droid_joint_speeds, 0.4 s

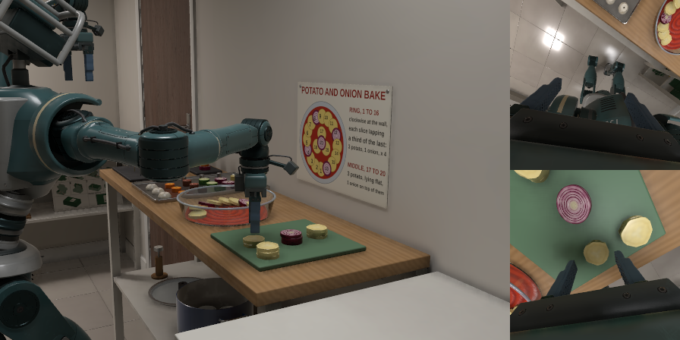R joints 112 94 -110 110 -90 92 -121, 343 -472 64, -1 1 -100, -67 -74 0, 66. L joints 157 39 -100 108 -31 105 -108, 251 141 389, 0 0 -100, 0 -100 0, 110. Torso joints 377. Base. Camera -504 -1318 420, 70 69 -19, 70 -71 0

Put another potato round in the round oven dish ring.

[-0.09, 0.01, -0.05, 0.01, -0.06, -0.13, 0.00, 0.40, 0.00, 0.00, 0.00, 0.00, 0.00, 0.00, 0.00, 0.00, 0.000, 0.000, 0.000, 0.000]
